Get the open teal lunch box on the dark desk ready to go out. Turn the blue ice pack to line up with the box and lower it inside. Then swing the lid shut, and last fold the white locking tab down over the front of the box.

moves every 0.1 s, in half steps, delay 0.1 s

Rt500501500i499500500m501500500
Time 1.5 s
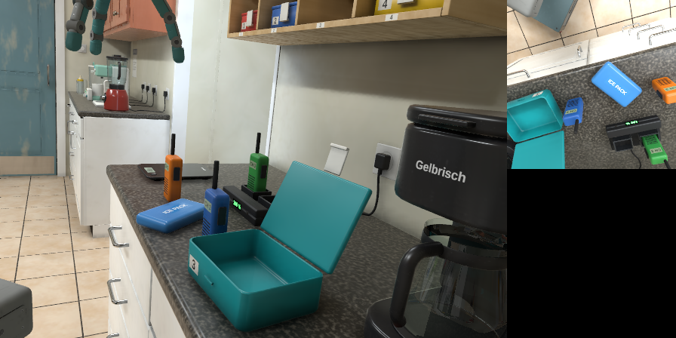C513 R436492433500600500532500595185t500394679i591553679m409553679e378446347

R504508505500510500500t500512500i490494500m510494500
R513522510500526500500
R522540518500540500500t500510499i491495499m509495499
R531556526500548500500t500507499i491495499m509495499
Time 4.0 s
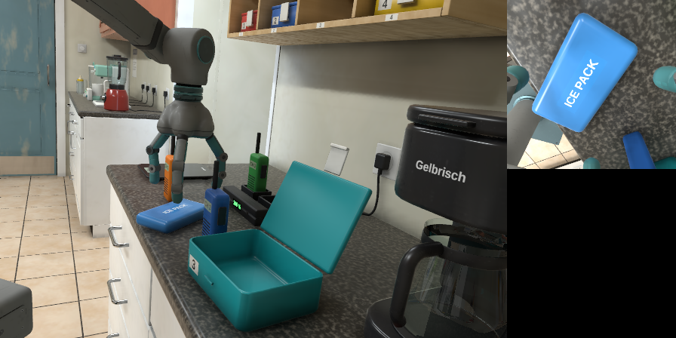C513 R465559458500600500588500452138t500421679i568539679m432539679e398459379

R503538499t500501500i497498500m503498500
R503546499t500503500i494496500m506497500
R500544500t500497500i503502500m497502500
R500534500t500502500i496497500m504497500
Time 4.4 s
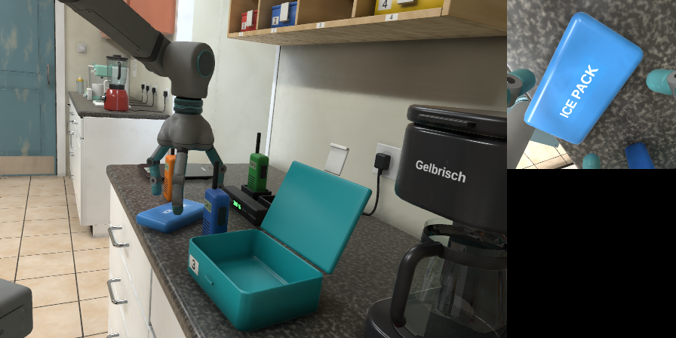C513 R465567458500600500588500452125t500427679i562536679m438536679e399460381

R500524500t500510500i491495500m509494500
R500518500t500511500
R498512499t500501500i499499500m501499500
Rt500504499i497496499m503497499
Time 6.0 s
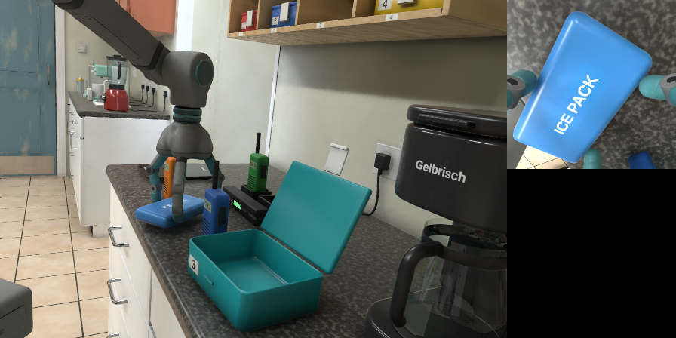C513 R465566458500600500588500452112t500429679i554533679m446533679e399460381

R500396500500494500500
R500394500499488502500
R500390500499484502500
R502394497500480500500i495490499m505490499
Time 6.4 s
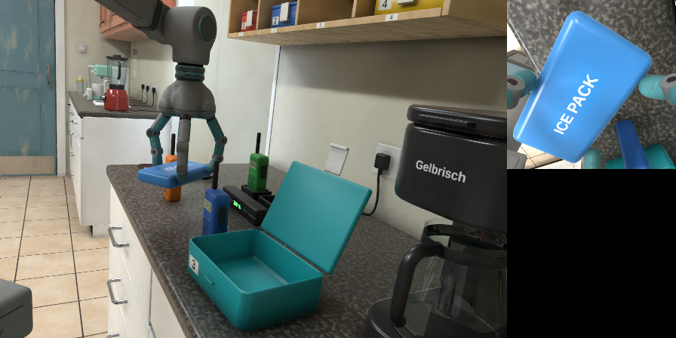C513 R465543458500600500591500460112t500429679i554533679m446533679e396457376

R511398486500476500500
R522408467499476502500
R537436443499474502500
R551464423500472500500
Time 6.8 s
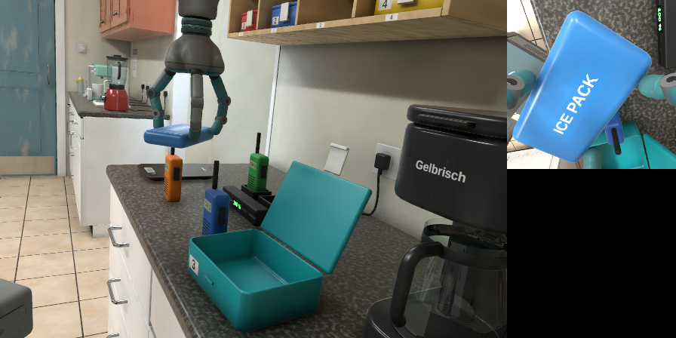C513 R468525452500600500597500475113t500428679i554533679m446532679e396455374

R556486415500472500500i496491499m504490499
R557492413500470500500
R558498411497470501500
R560498412497470501500
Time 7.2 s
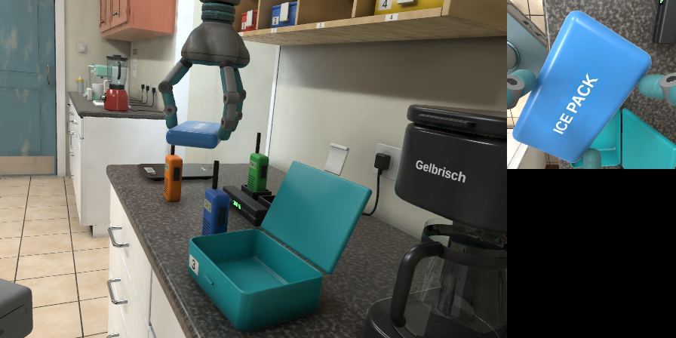C513 R482522431500600501600500501113t500428679i554533679m446532679e397453365

R558500411498470499500
R558498411498470499500
R557498413500470500500
R559500414500470500500
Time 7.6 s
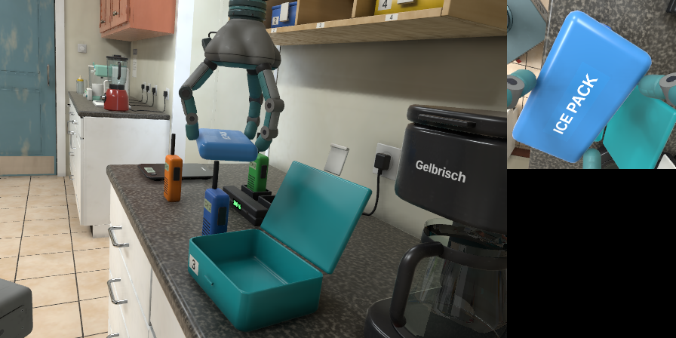C513 R494523414500600500598500521113t500428679i554533679m446532679e400452362

R555514416498472499500
R550534425498476499500
R533566450498478499500
R515588474498480499500
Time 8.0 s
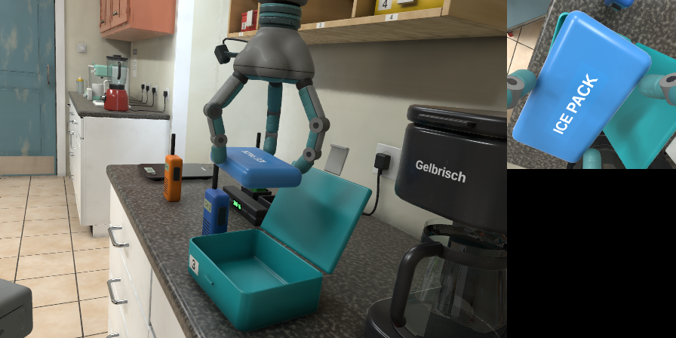C513 R506531396500600501590499543113t500428679i554533679m446532679e405454358

R505592491497482501500
R501580498498486499500
R499560502
R499538502500498500500
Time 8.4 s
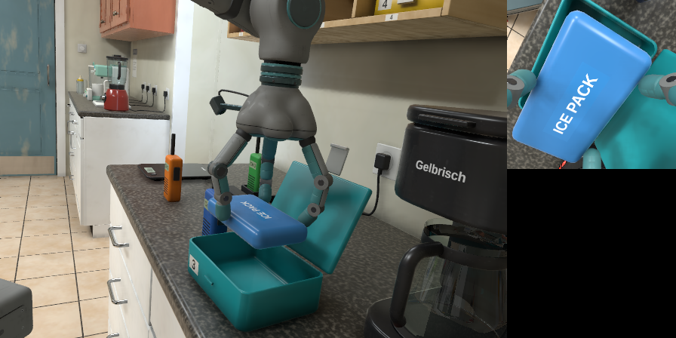C513 R506549395500600500585500552113t500428679i554533679m446532679e408456360

R500516500
hold
R500496500
hold
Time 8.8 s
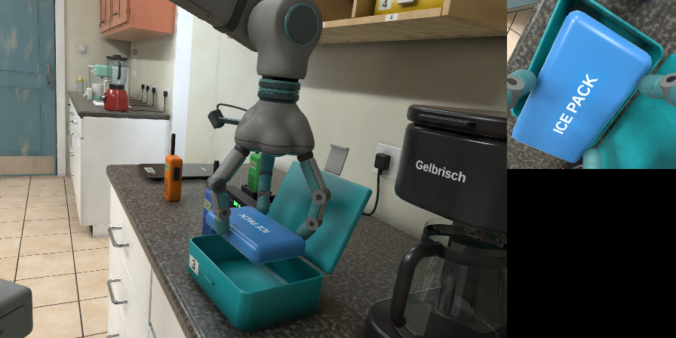C513 R506551395500600500585500552113t500428679i554533679m446532679e408456360

R500500500
R501516503
R501534503
R501546503
R502548501
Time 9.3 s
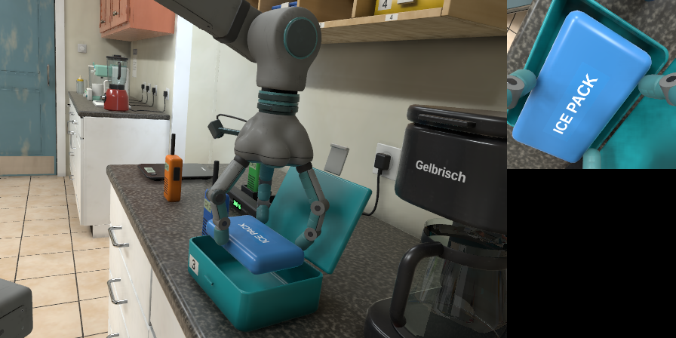C513 R507558395500600500585500552113t500428679i554533679m446532679e410457361

R500540500
R500530500t500510500i497494500m503493500
R500524500t500503500i499498500m501498500
R498520499t500499500i501501500m499501500
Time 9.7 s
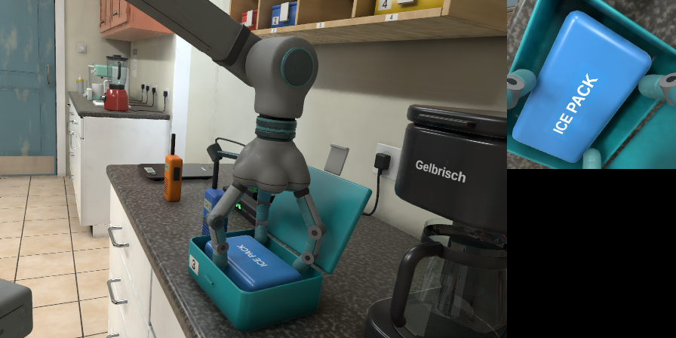C513 R507566395500600500585500552113t500427679i554533679m446532679e412459362

R498510499t500498500i502501500m498501500
hold
R500500500
hold
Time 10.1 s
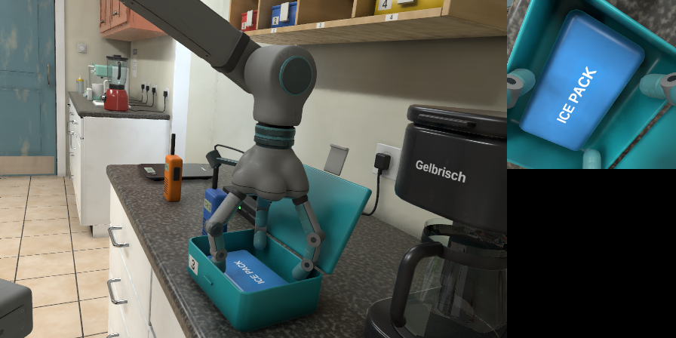C513 R507567395500600500585500552116t500426679i555533679m444533679e412459362

Ri501501500
R500498500t500498500
Ri502501500m499501500
hold
Ri502502500
hold
Rt500498499m498502499
hold
R500496500
R500480500t500497500i500502500m499502500
R500460500
